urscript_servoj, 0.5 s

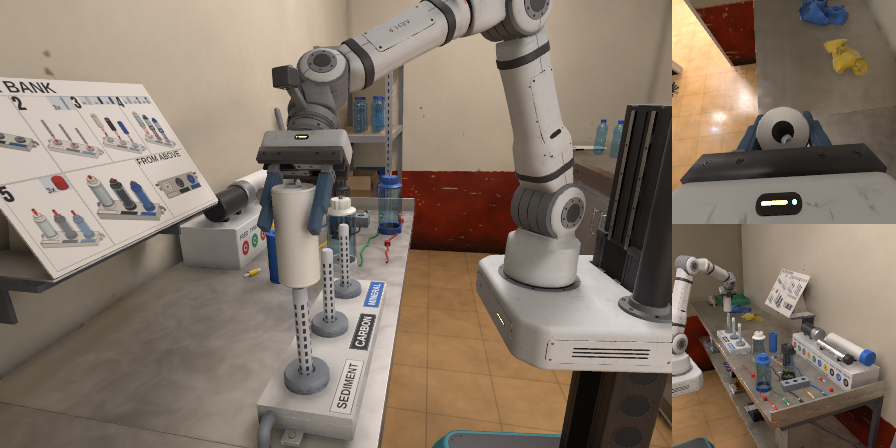R joints -30 17 97 -133 -45 -77, 529 400 279, 13 67 -73, 98 -19 0, 53. Torso joints 495. Base. Camera 431 832 413, 9 -95 -30, -100 -9 -3
servoj([-0.5164, 0.2941, 1.6919, -2.3250, -0.7932, -1.3429])
rq_move(133)
set_torso([0.495])
set_base([0.000, 0.000, 0.0000])

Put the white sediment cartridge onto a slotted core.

servoj([-0.5061, 0.3044, 1.7197, -2.2950, -0.7733, -1.3907])
rq_move(156)
